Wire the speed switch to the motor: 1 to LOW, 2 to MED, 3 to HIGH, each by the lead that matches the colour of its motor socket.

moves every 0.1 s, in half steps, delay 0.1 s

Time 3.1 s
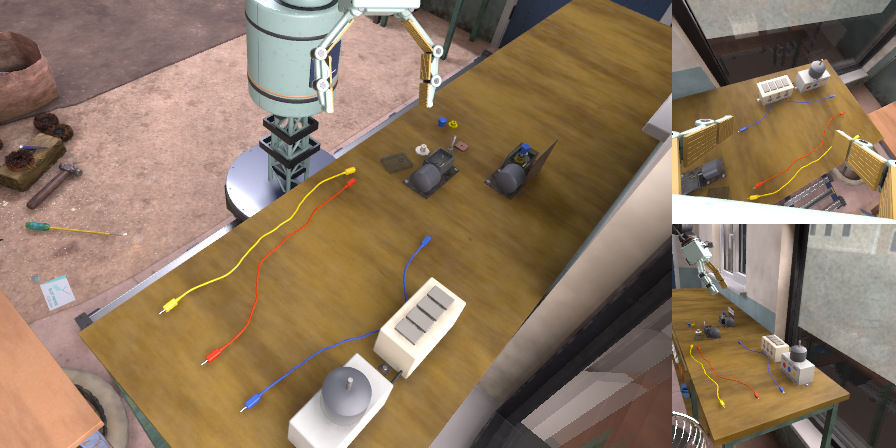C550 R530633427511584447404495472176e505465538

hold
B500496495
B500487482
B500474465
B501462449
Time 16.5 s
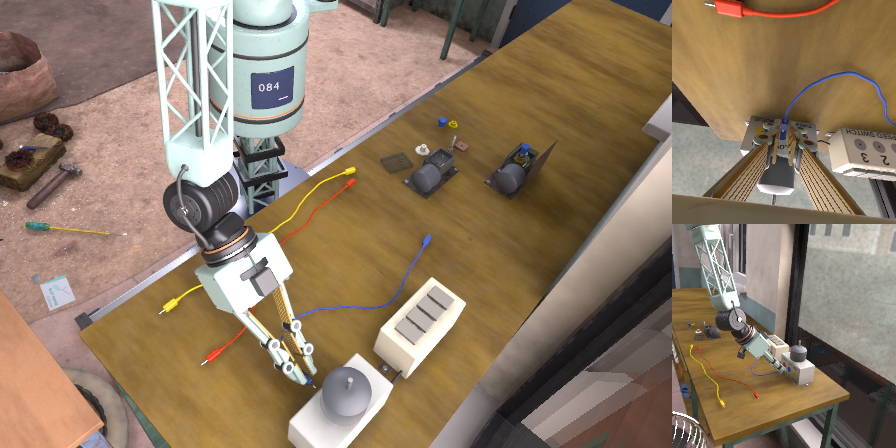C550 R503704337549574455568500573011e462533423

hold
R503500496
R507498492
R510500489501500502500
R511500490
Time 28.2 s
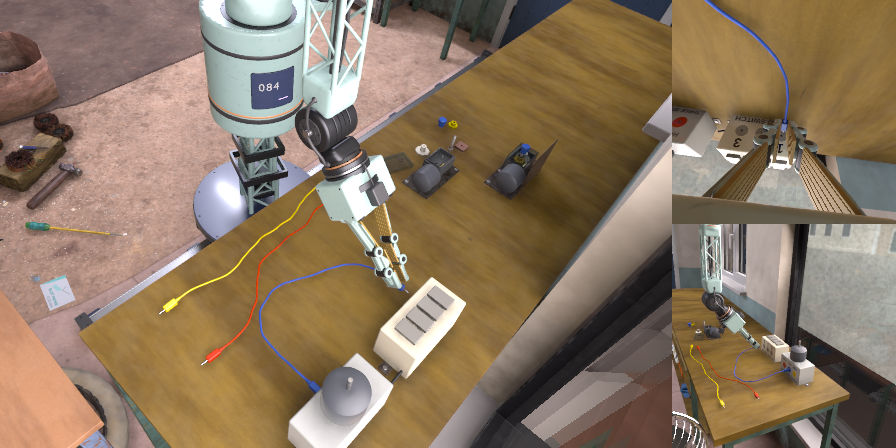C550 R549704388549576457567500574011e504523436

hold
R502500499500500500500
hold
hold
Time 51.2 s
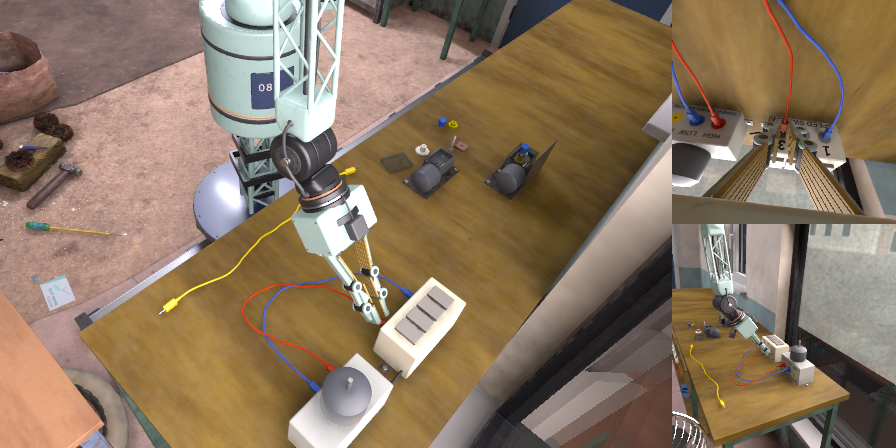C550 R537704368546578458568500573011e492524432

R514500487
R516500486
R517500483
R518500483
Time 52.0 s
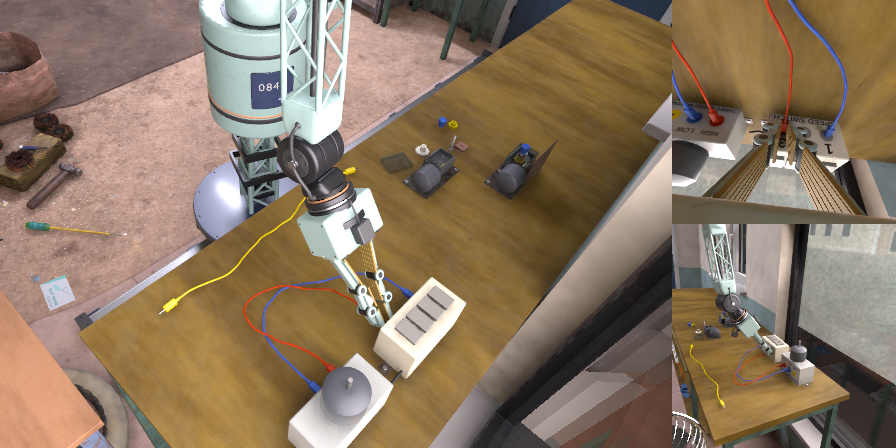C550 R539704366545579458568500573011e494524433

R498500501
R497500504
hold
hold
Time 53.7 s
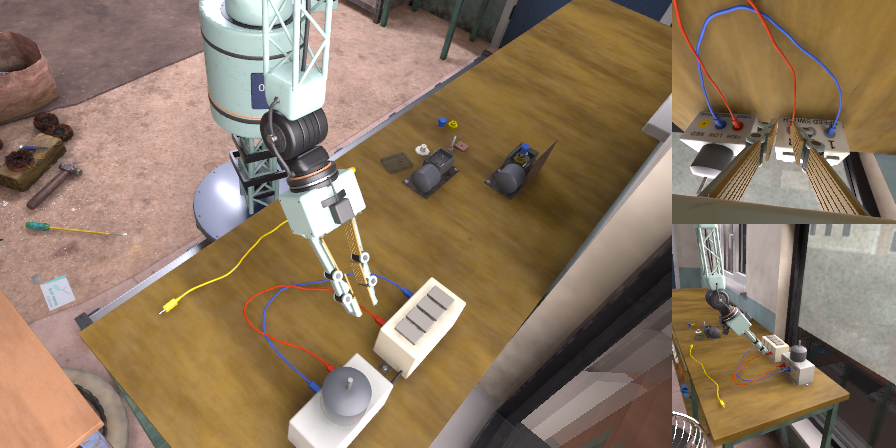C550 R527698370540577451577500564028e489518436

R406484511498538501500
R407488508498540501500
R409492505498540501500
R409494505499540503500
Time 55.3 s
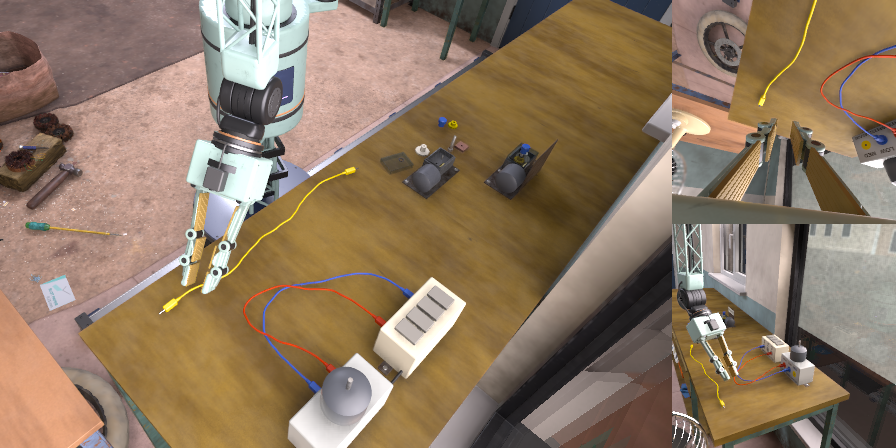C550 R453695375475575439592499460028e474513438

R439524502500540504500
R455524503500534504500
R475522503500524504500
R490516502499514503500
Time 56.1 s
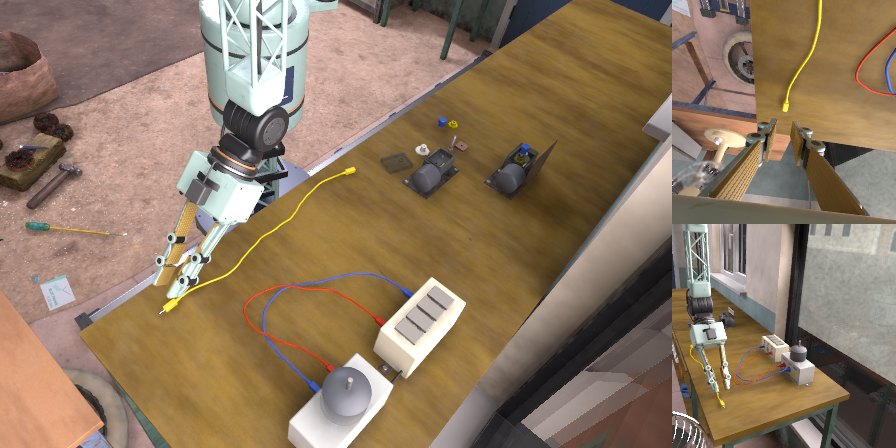C550 R441700376458574448577500436028e476520432

R500514500
R497530499
R497548499500502500500
R498554501
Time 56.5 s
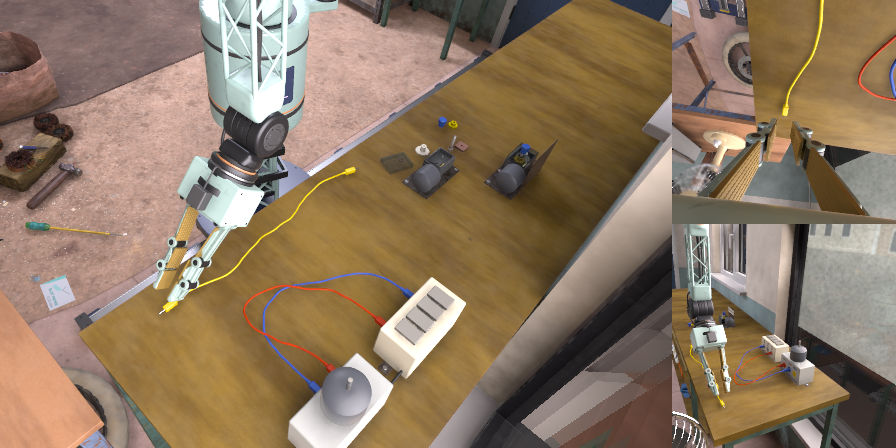C550 R441705375457574448577500436028e476523430

R500546500500500500500
R500530500
R501514502
hold
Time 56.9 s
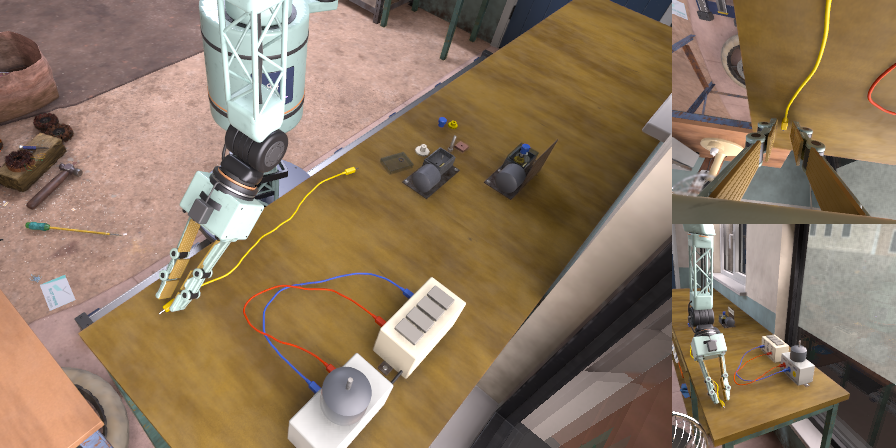C550 R441713376457574449576500436028e477532424

hold
R500498500500500500472
hold
hold
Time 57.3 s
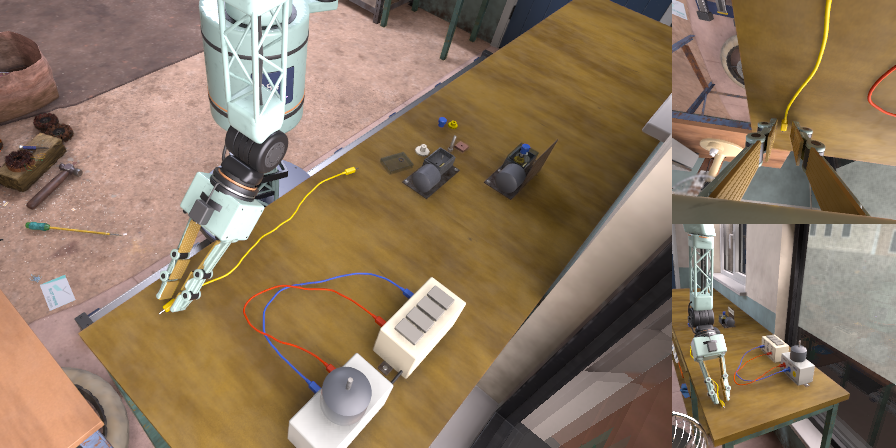C550 R441713376457574449577500436027e477532424

hold
hold
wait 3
R501490497500498500500
R503476496500492500500
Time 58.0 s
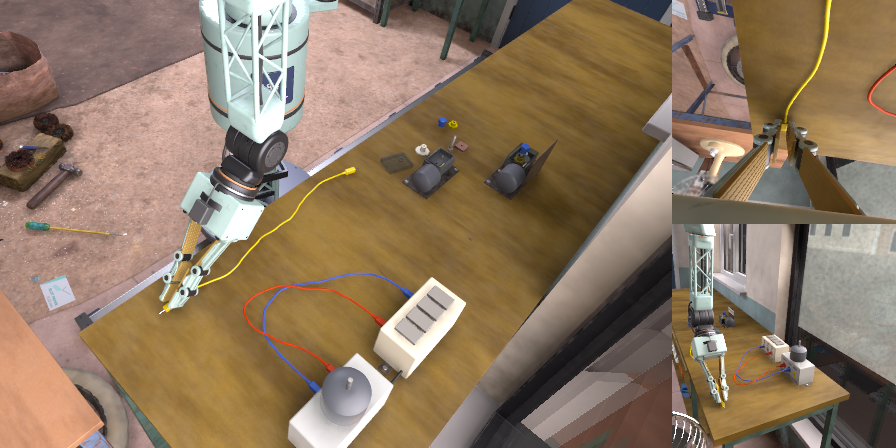C550 R441713376457574449577500436011e477532424

R511460490500482500500
R520452482502474499500
R529458473502466499500
R534466469499462498500
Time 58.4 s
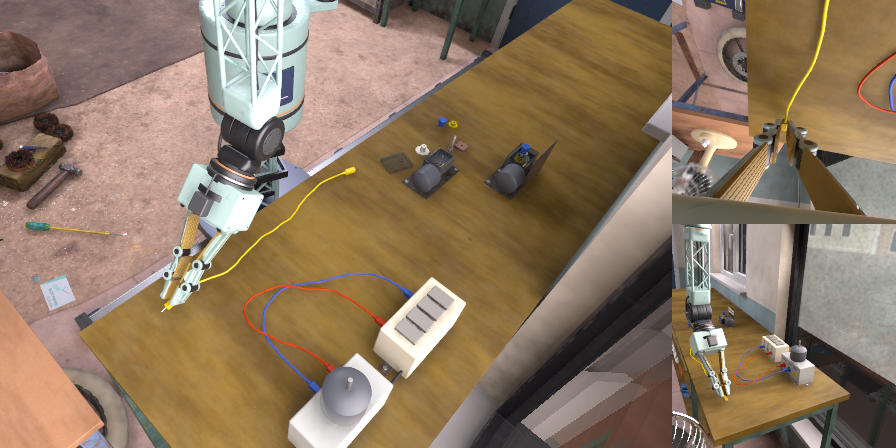C550 R443706373462574444583501445011e475525428

R539474464498460496500
R540480464499460498500
R540486464499460498500
R542490463498460496500
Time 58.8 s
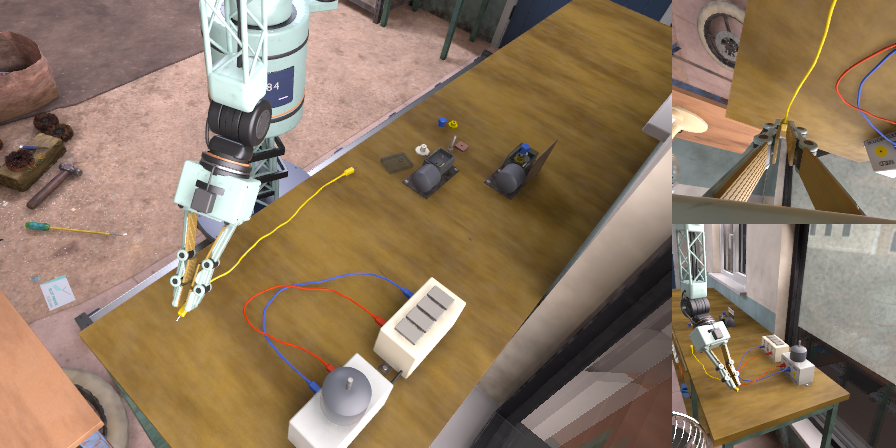C550 R450700367476574438594501465011e469520432

R544492462500460496500
R544494462500460496500
R544498462499458498500
R546498461499458498500
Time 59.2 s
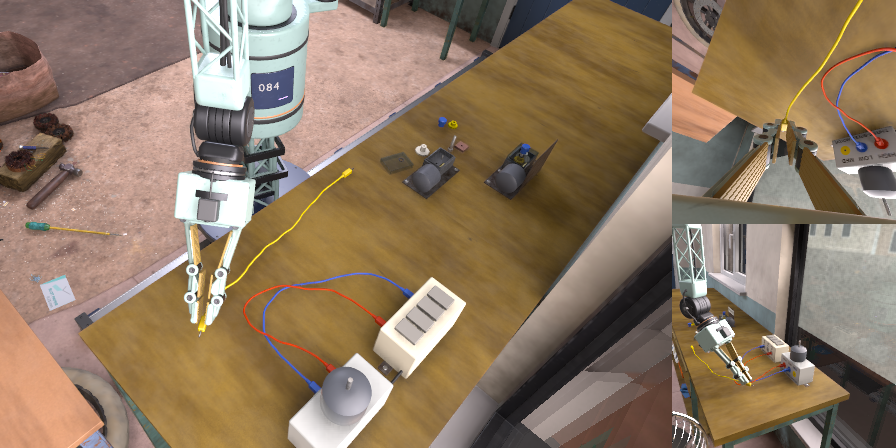C550 R460698359496575434600501495011e464518433

R547502458500460496500
R547502458500460496500
R549504458498458496500
R549506458498458496500
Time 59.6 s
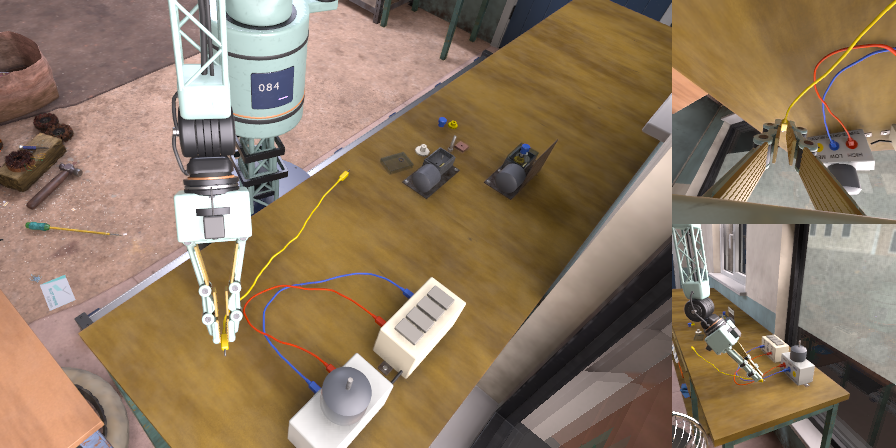C550 R469698351512575435598501519011e459520432

R548510456501460497500
R550512455501460497500
R553512453499460498500
R555516452498462496500
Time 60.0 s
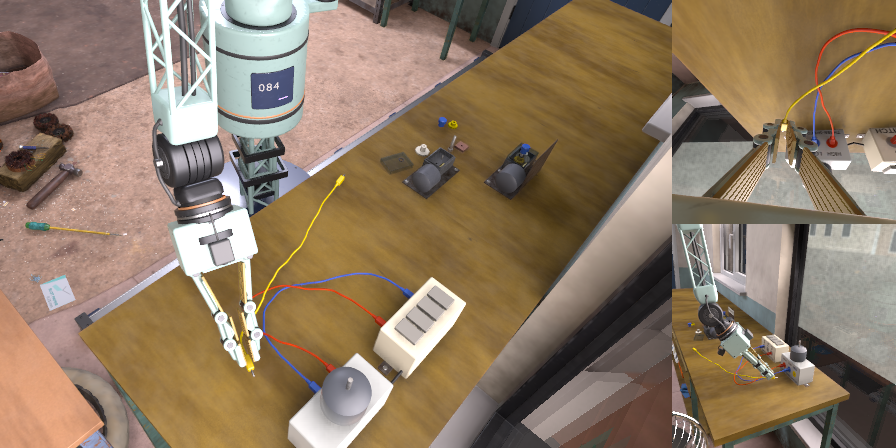C550 R480700341532575442587501549011e456525429

R555520452498464496500
R551520454498470496500
R539516464499478498500
R527510477497488499500
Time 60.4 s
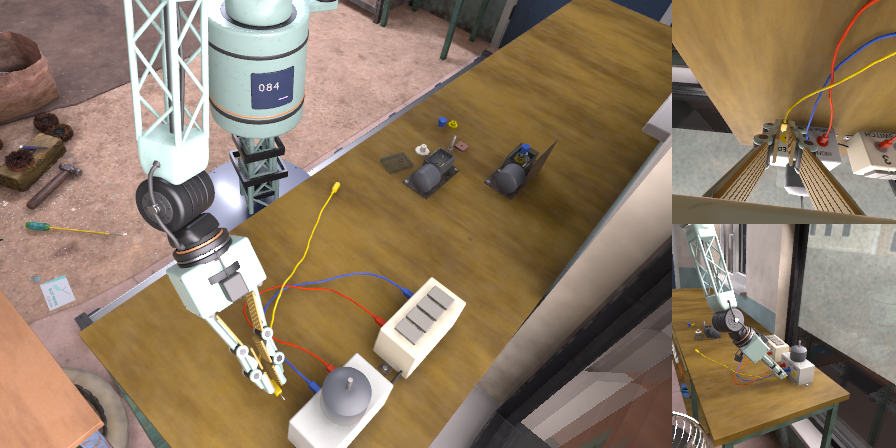C550 R491703331546575453572500569011e456534423

R513504490
hold
hold
hold
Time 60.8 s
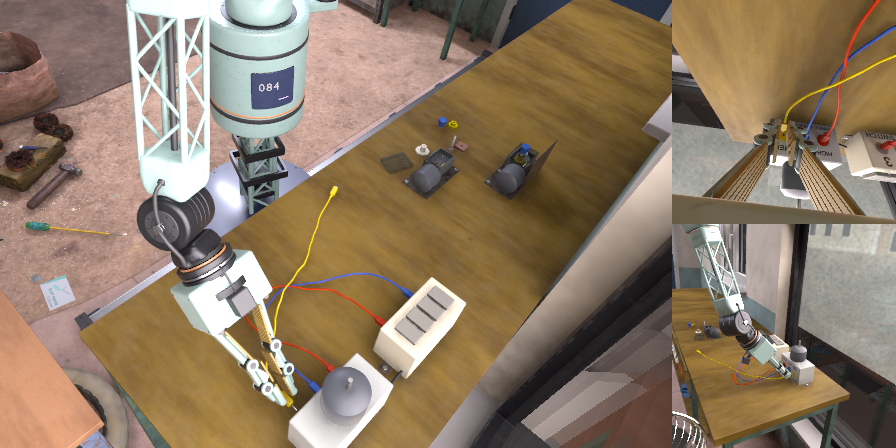C550 R495704328549574454568500573011e457537421

R505500497
R511500495
R514500491500498500500
R513500490
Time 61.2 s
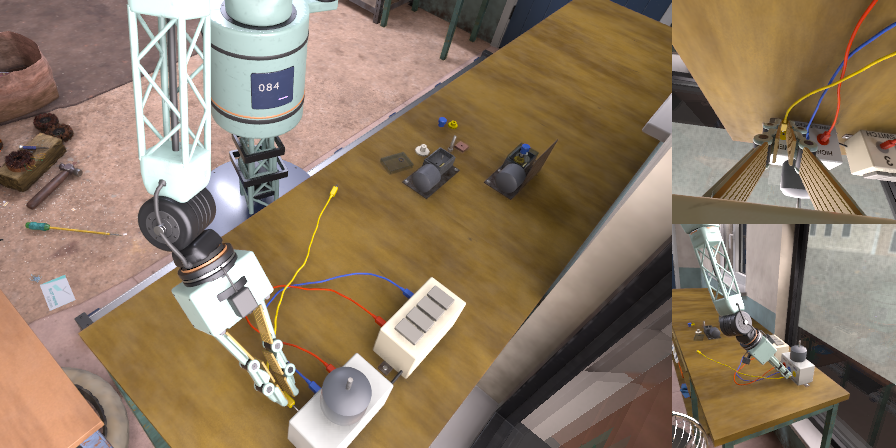C550 R496704328549574454568500573011e457537421

R510500489
R510500489
R512500488
R515502484
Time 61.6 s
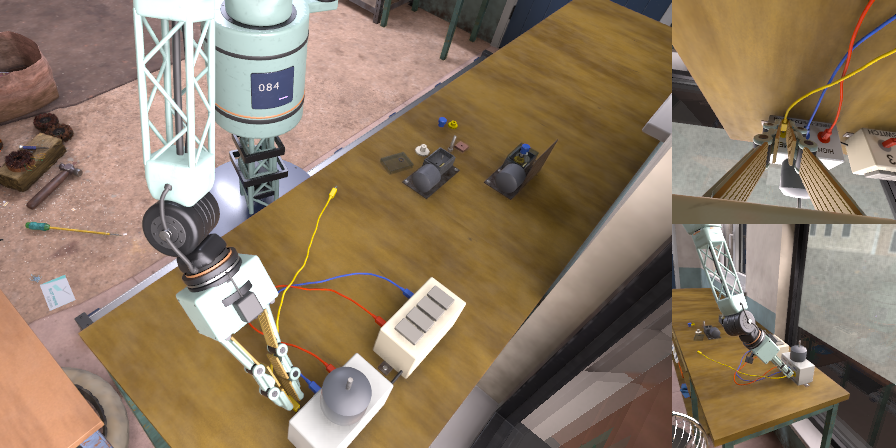C550 R498704326549575455567500574011e459538421

R514502487
R515502484
R518502483
R518502481
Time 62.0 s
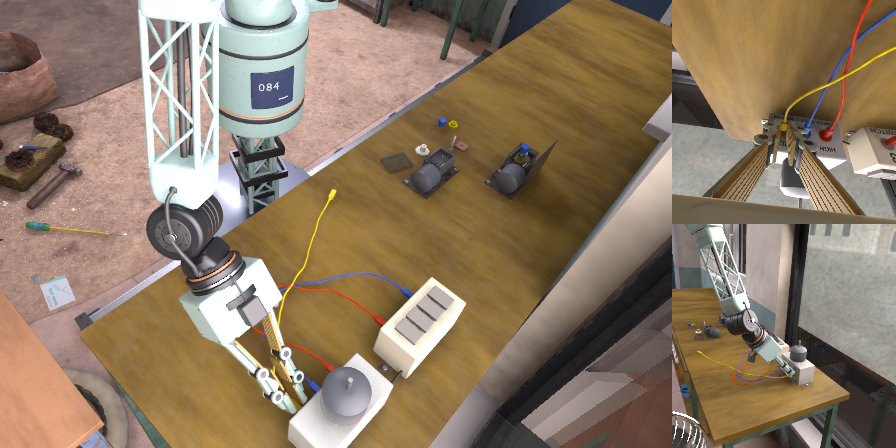C550 R499704325549575456567500574011e460538420

R515502484
hold
hold
R508502489
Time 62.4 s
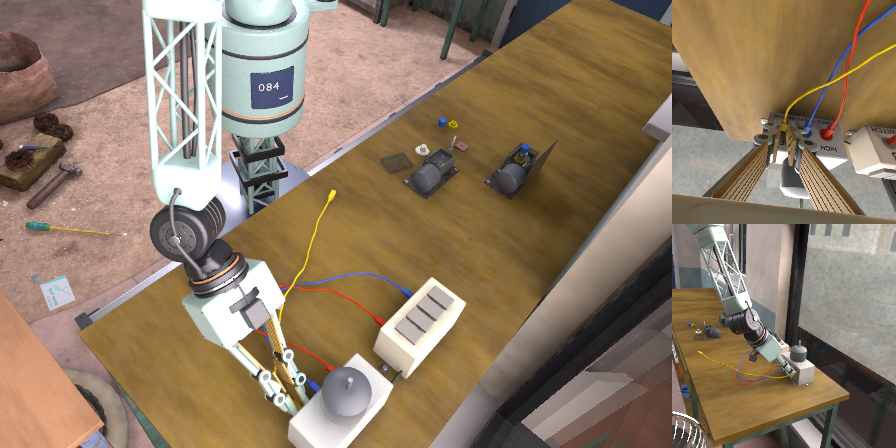C550 R500704324548576456568500574011e461538420

R502502495
R499502498
R497502499
R498502501
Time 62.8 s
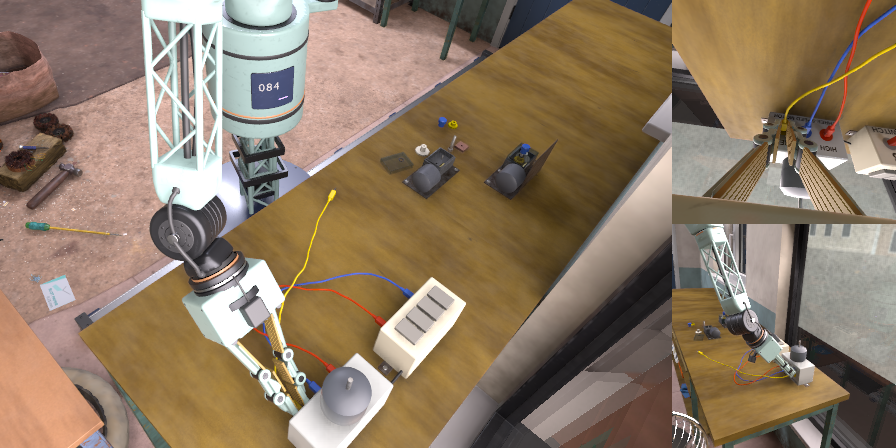C550 R500704324549574454568501573011e460538420

hold
R498502501
hold
R498500501504500500517
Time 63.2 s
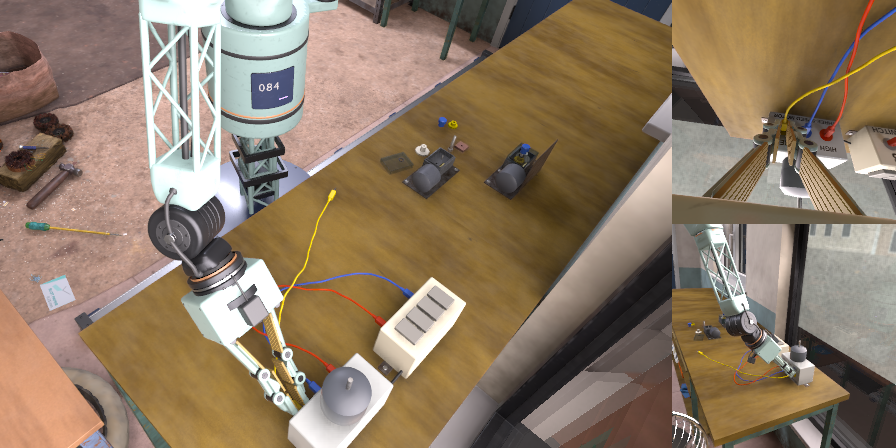C550 R500704324549573453568501573011e460539420

hold
hold
hold
hold
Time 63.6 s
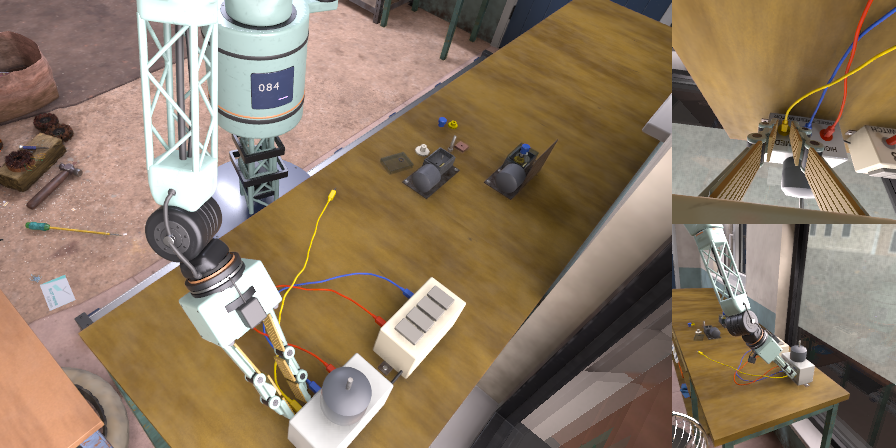C550 R499704324550574455568499574028e459538420

R496494506498498501500
R491484518500496500500
R488474541500488500500
R491470561500478500500
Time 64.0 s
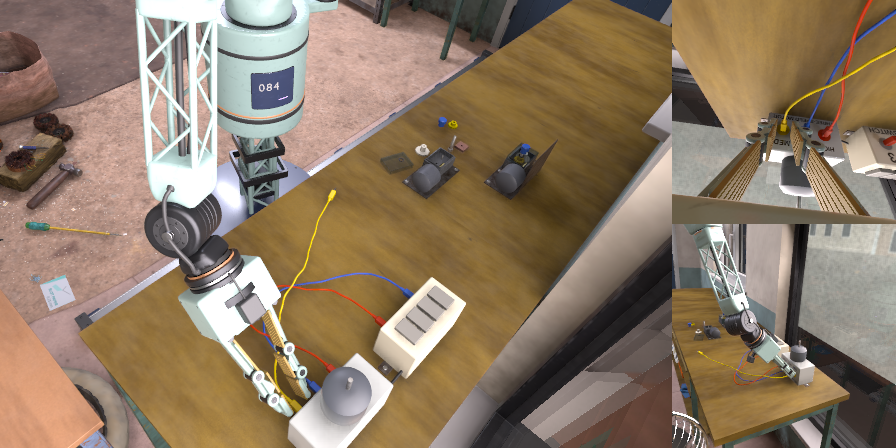C550 R499703326550574455567500574028e459537421

R497474579501470502500
R504478589503464501500
R510484592504460500500
R511488594504458500500
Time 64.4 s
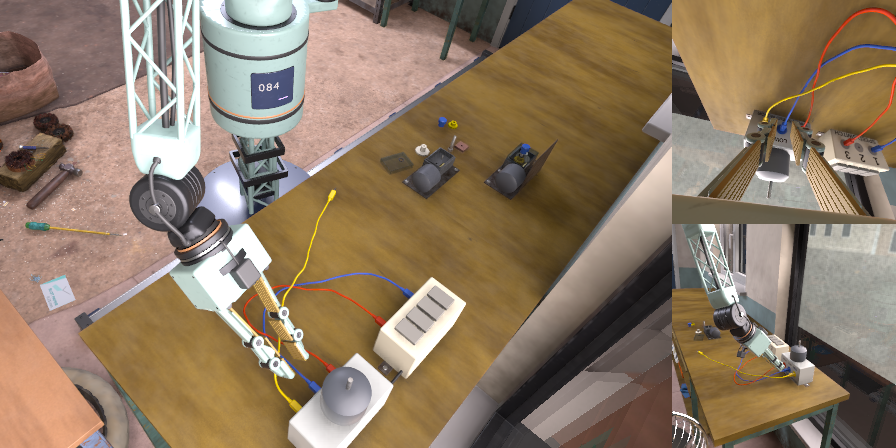C550 R498697341556575464552502585028e454529426

R513490593504458498500
R513490595504458498500
R515492594504458500500
R517494594504458500500
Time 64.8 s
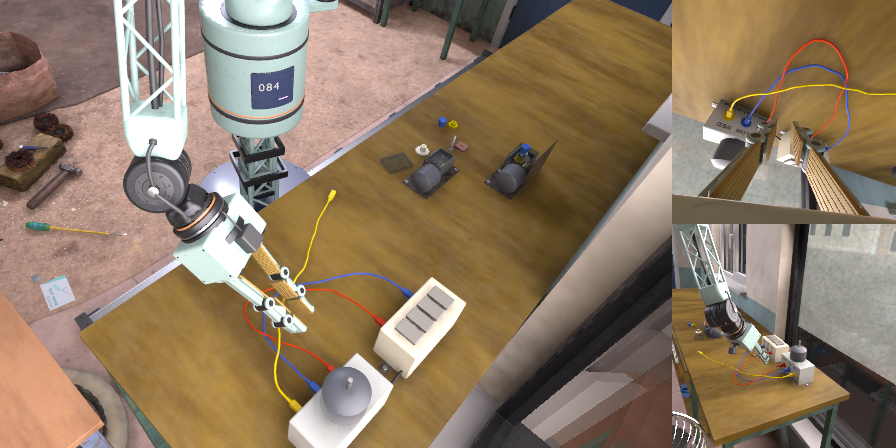C550 R500695358563575479530502595028e452525429

R517496594504458500500
R516498592504458500500
R519496593503458501500
R519498593503458501500
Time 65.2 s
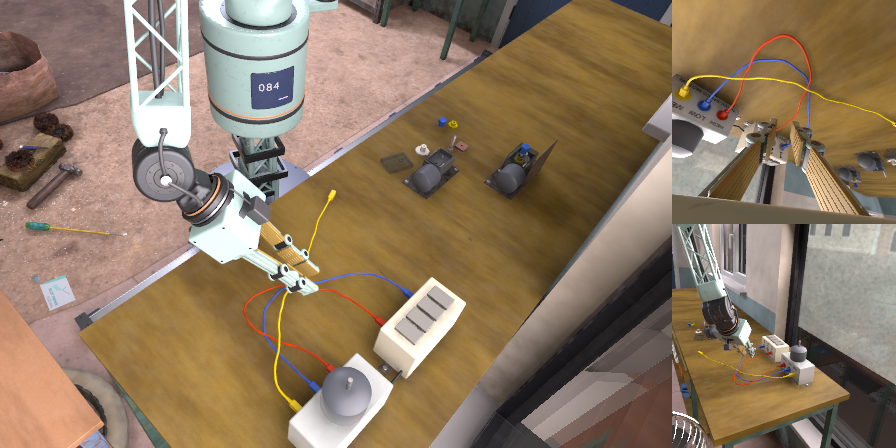C550 R503694380565576499499501600028e453523430

R518498591504460503500
R518502591505460502500
R519500593504458500500
R517502589503458501500
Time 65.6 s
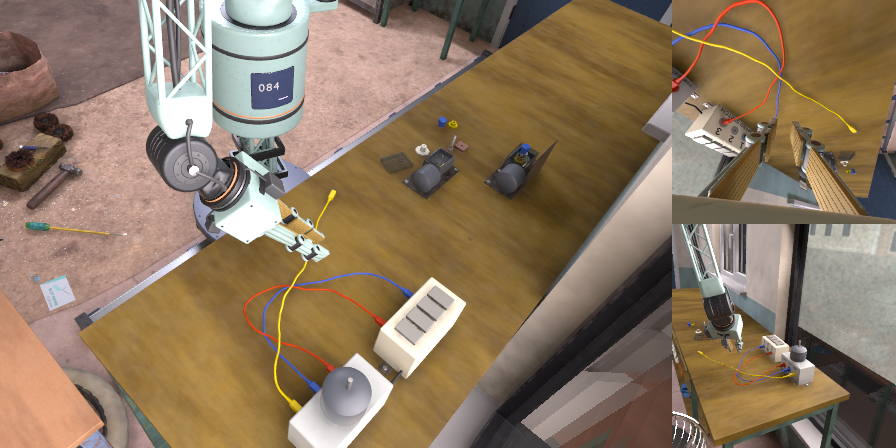C550 R507693399562577517472501596028e457520432

R516502587503458501500
R519504588503460501500
R518506586504460503500
R516506587504458503500
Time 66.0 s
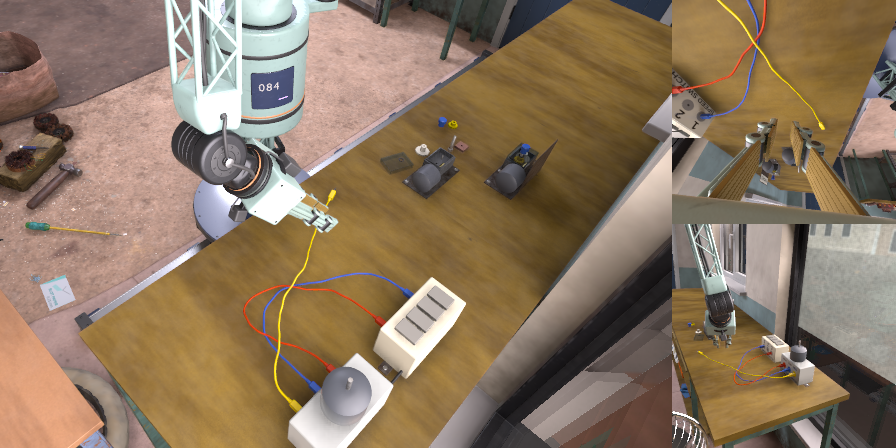C550 R511694417555577533447501585028e464519433

R515506584501458502500
R516510581501460502500
R514512577503460501500
R513516571503460501500
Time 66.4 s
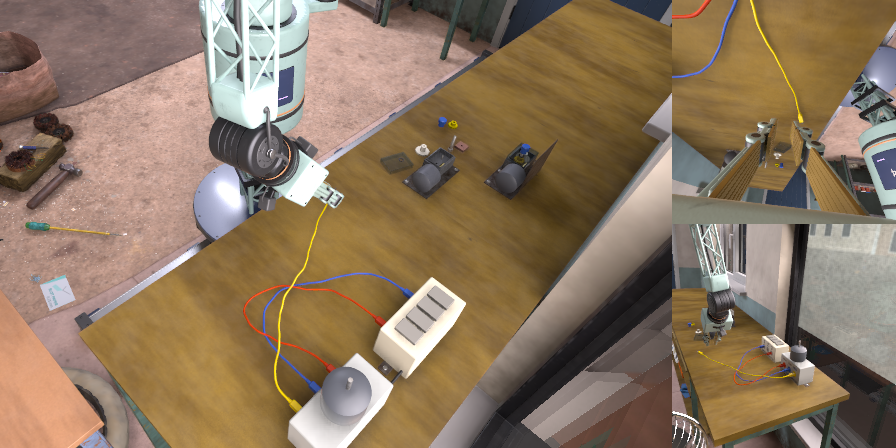C550 R514695432544577545428501569028e475518434

R512518563501460502500
R510520555501464502500
R504520533501472502500
R500516515501482502500
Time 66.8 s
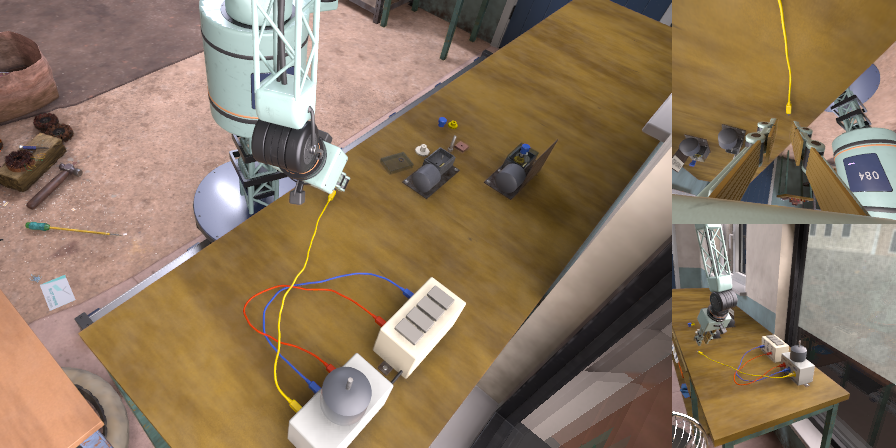C550 R517699448528578556410501544028e487520434

R500508504501490502500
hold
hold
R500500500
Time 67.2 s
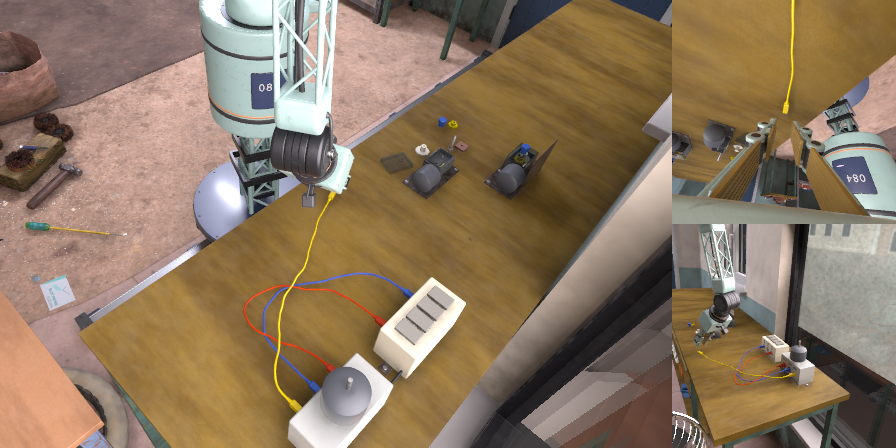C550 R517701450522578559407500536028e491522433

hold
R501508502
R501520502
R503536501
R503550501
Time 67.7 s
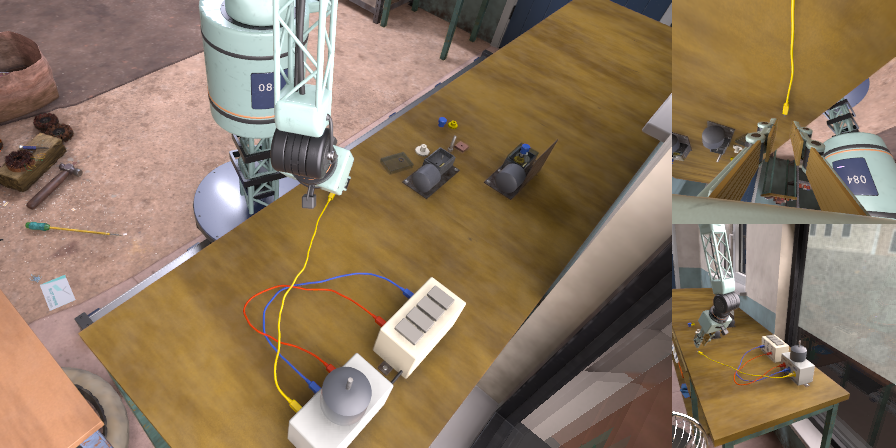C550 R517702450522578559407500536028e491523432

R501552502
R500540500
R500520500497502499500
R499508498
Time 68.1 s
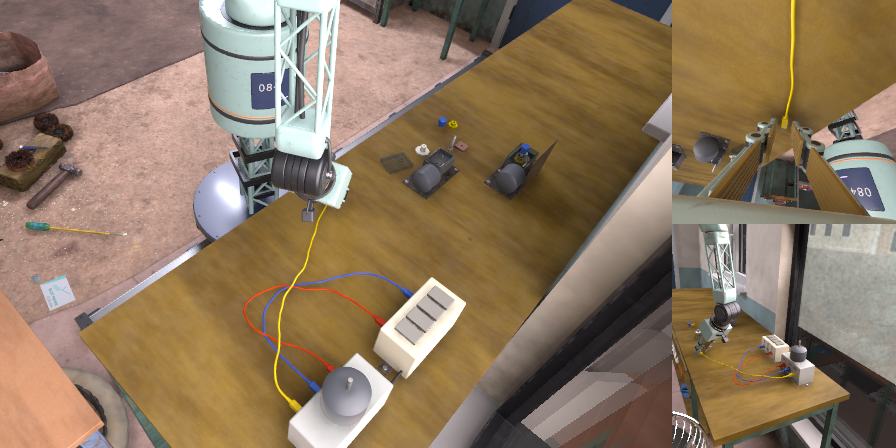C550 R517712451522577560407499536028e493532427

hold
hold
R500498500500500500472
hold
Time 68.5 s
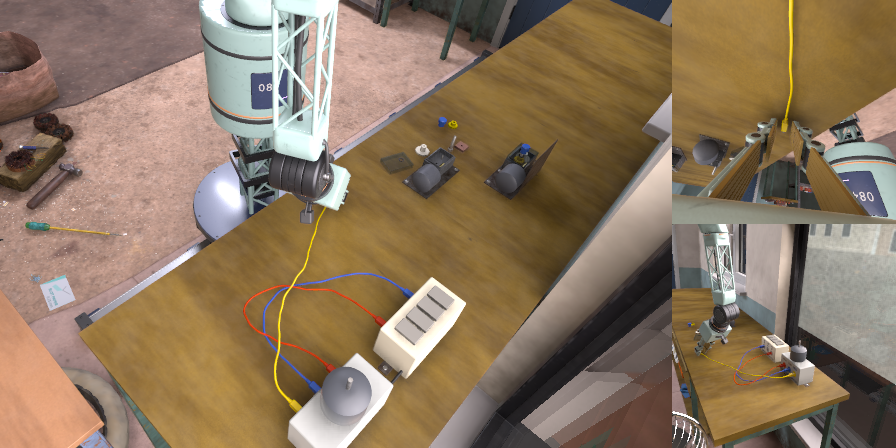C550 R517713450523578559407500537028e492532426

R500500500
hold
hold
hold
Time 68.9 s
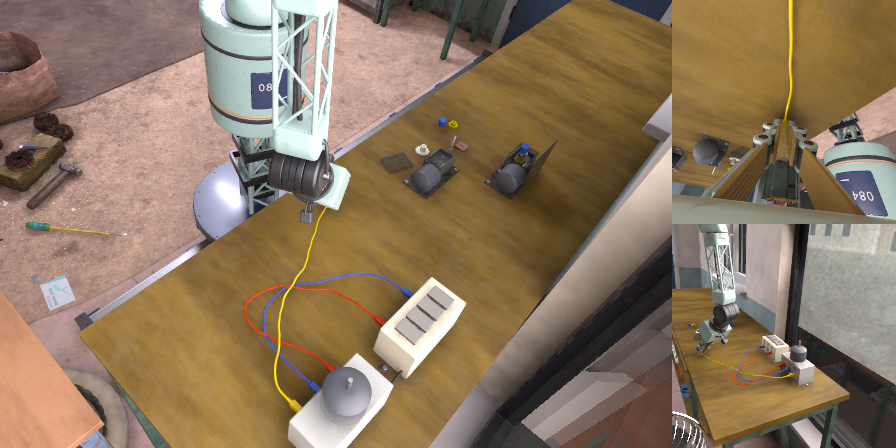C550 R517713451523578559407500537011e492532426

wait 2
R502490499500502500500
R503478496500508500500
R503464488500518500500
R505458478500528500500
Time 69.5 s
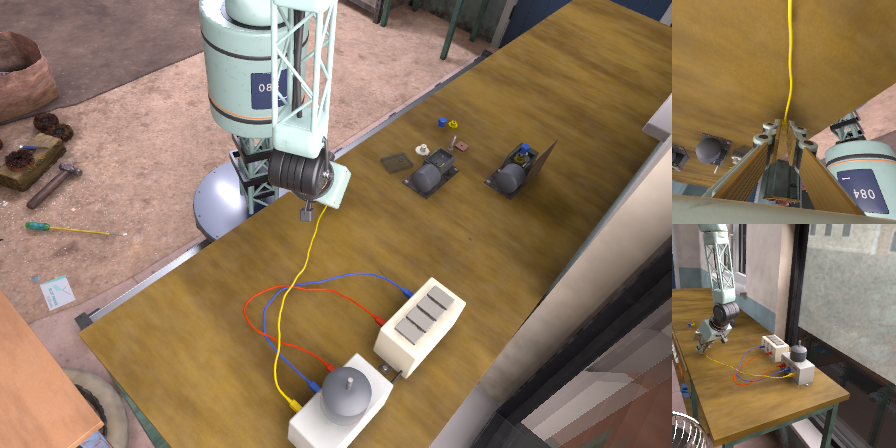C550 R517711450524578558408500539011e491530427

R507460468502534499500
R509468463501538497500
R509476458501538497500
R511480457501538497500
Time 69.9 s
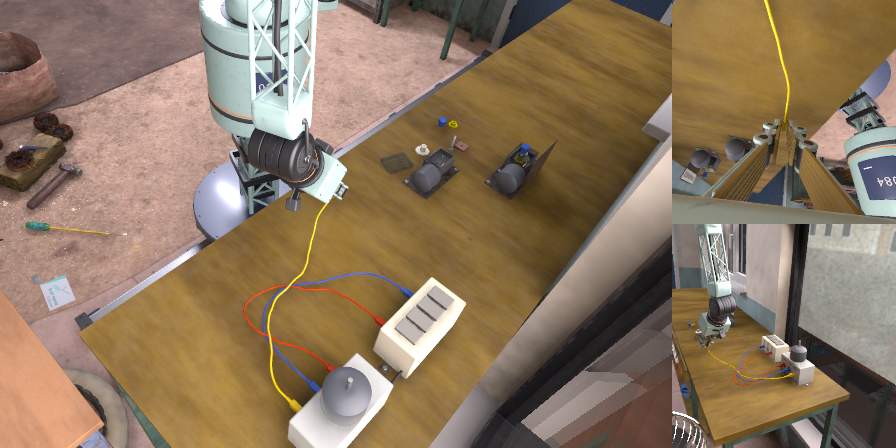C550 R519703444536578551419499559011e484523431

R511484457499538498500
R513488457499540498500
R511490457499540498500
R512492455499538498500
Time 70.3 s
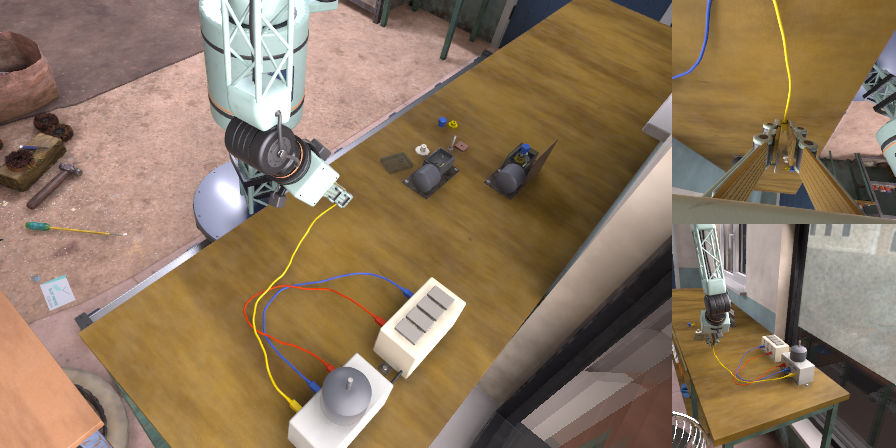C550 R521700435549578540438499578011e477520433

R514494454499538498500
R513494452499538498500
R513496452498538501500
R513498452498538501500
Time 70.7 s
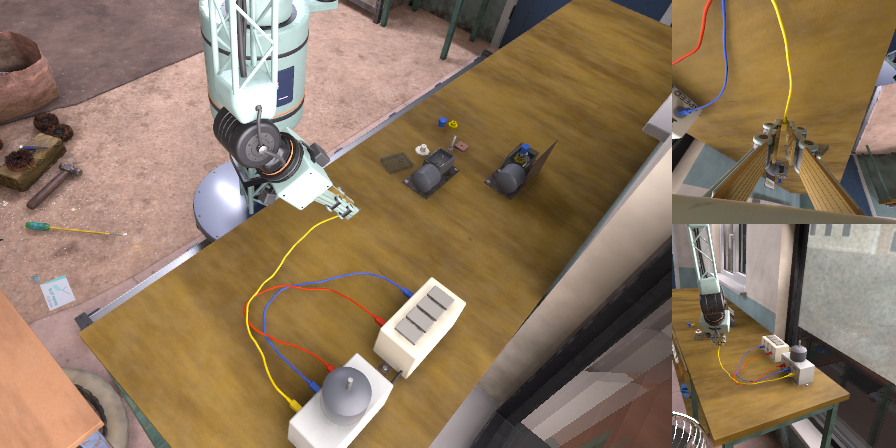C550 R524698426558577525461499592011e473518434

R514500454497538499500
R513500452497540499500
R516500453497540499500
R517502452498538501500
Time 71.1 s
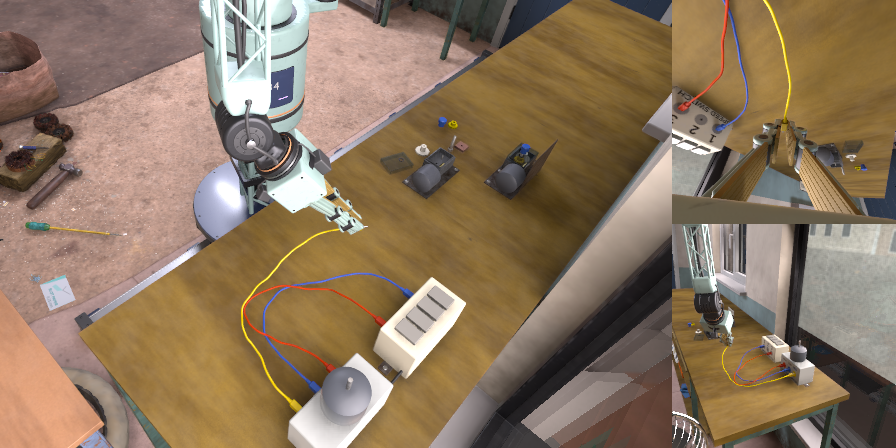C550 R527698415563577508488499599011e472517434

R517504450498538501500
R517504450500538500500
R517504450497538499500
R518506448497538499500
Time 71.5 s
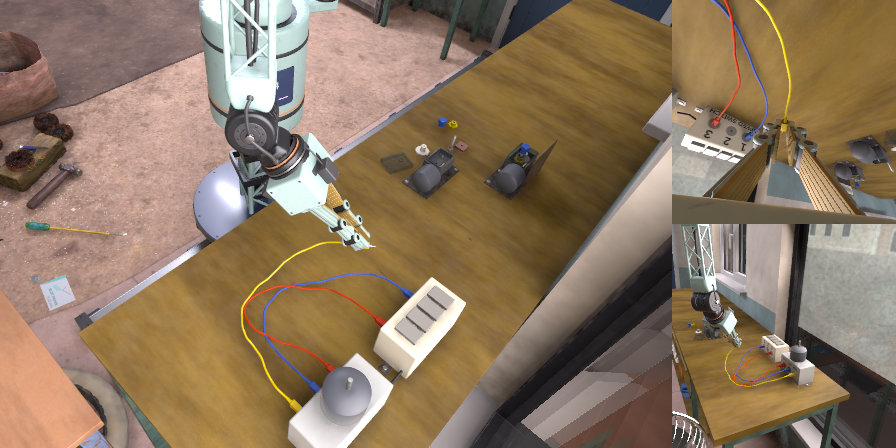C550 R530698405563578491515499599011e475517435

R519508447498540501500
R521510446498540501500
R524512447496538502500
R526512446496538502500
